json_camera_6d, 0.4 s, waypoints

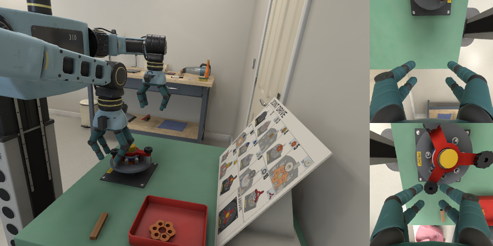R -206 86 602, -8 94 34, 98 13 -13, 30, tips 18 -23 131, 19 23 131, -19 23 131, -19 -22 131. L -122 -71 829, -9 94 34, -98 -15 16, 60, tips 18 38 131, 19 -38 131, -19 -38 131, -19 38 131. Base. Camera 403, 9 -94 -34
{"right": {"position": [-0.206, 0.086, 0.602], "rotation": [0.161, -0.322, 0.933, 0.983, 0.131, -0.125], "gripper": 0.030, "thumb": [0.018, -0.023, 0.131], "index": [0.019, 0.023, 0.131], "middle": [-0.019, 0.023, 0.131], "ring": [-0.019, -0.022, 0.131]}, "left": {"position": [-0.122, -0.071, 0.829], "rotation": [-0.201, 0.321, -0.926, -0.976, -0.150, 0.159], "gripper": 0.060, "thumb": [0.018, 0.038, 0.131], "index": [0.019, -0.038, 0.131], "middle": [-0.019, -0.038, 0.131], "ring": [-0.019, 0.038, 0.131]}, "base": [0.000, 0.000, 0.000]}

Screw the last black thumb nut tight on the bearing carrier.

{"right": {"position": [-0.193, 0.087, 0.604], "rotation": [-0.524, -0.331, 0.785, 0.848, -0.115, 0.518], "gripper": 0.008, "thumb": [0.018, -0.017, 0.131], "index": [0.019, 0.017, 0.131], "middle": [-0.019, 0.019, 0.131], "ring": [-0.019, -0.017, 0.131]}, "left": {"position": [-0.122, -0.071, 0.829], "rotation": [-0.201, 0.322, -0.925, -0.976, -0.151, 0.159], "gripper": 0.060, "thumb": [0.018, 0.038, 0.131], "index": [0.019, -0.038, 0.131], "middle": [-0.019, -0.038, 0.131], "ring": [-0.019, 0.037, 0.131]}, "base": [0.000, 0.000, 0.000]}
